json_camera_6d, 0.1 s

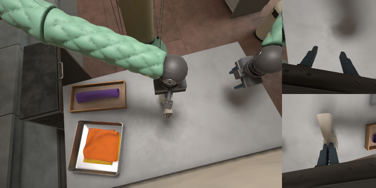R 112 1 644, 10 34 93, -99 12 6, 4. L 419 -65 687, 7 20 98, 20 96 -21, 60. Base. Camera 830, -10 -35 -93
{"right": {"position": [0.112, 0.001, 0.644], "rotation": [0.091, 0.931, -0.352, -0.991, 0.121, 0.063], "gripper": 0.004}, "left": {"position": [0.419, -0.065, 0.687], "rotation": [0.977, -0.209, -0.027, 0.199, 0.957, -0.211], "gripper": 0.060}, "base": [0.000, 0.000, 0.000]}

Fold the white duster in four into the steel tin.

{"right": {"position": [0.092, 0.028, 0.632], "rotation": [0.056, 0.932, -0.357, -0.993, 0.088, 0.076], "gripper": 0.005}, "left": {"position": [0.419, -0.065, 0.687], "rotation": [0.977, -0.209, -0.027, 0.199, 0.957, -0.211], "gripper": 0.060}, "base": [0.000, 0.000, 0.000]}
